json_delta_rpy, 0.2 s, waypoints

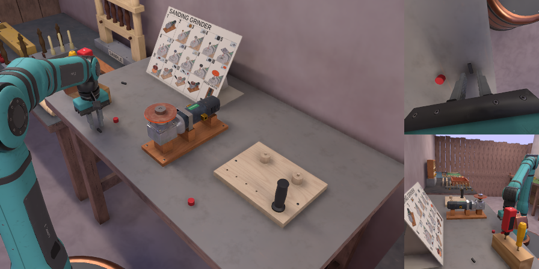R 176 546 23, 0 0 -100, -86 -51 0, 24. Base. Camera 341 -538 810, 16 76 -63, 98 -20 0

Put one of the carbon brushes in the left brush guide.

{"arm": {"position": {"x": -0.7, "y": 0.0, "z": -10.5}, "rotation": {"roll": 0.1, "pitch": 0.0, "yaw": 0.0}}, "base": {"forward": -0.2, "left": -0.2, "turn_left": 0.0}}
